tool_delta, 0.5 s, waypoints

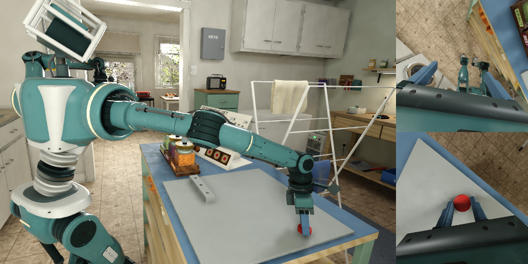R 343 443 597, 20 98 -7, -32 0 -95, 39. L -493 182 1179, 0 100 0, 87 0 -49, 110. Base. Camera 469, 1 25 97, 100 -3 0

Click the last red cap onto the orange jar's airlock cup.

R471465456501503495490 B500500500
